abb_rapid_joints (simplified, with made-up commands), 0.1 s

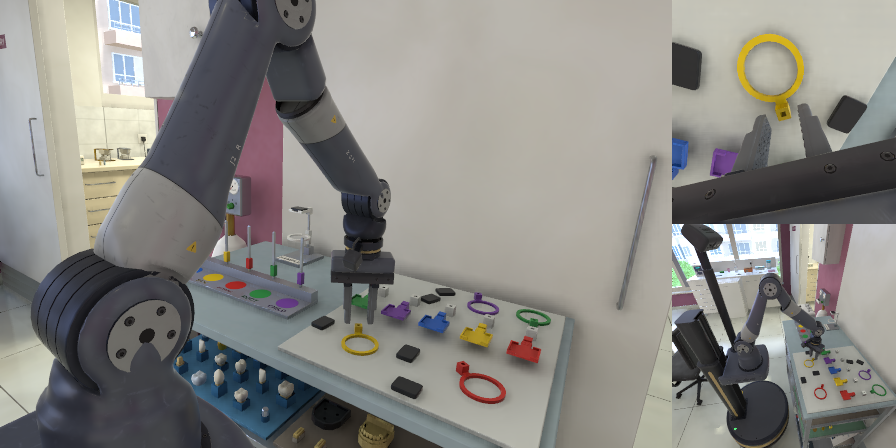R joints 5 35 96 0 48 -40, 476 -37 42, 0 0 -100, -57 82 0, 31. Torso joints 492. Base. Camera -121 -366 383, 81 53 -24, 55 -83 4
MoveAbsJ [5.1,35.4,96.2,0.0,48.4,-39.8], v10, fine, tool0;
g_MoveTo 31.2;
Set_torso [492.4];
Set_base [0.0,0.0,0.0];

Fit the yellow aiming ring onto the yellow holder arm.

MoveAbsJ [5.0,37.4,96.6,0.0,46.1,-39.8], v150, fine, tool0;
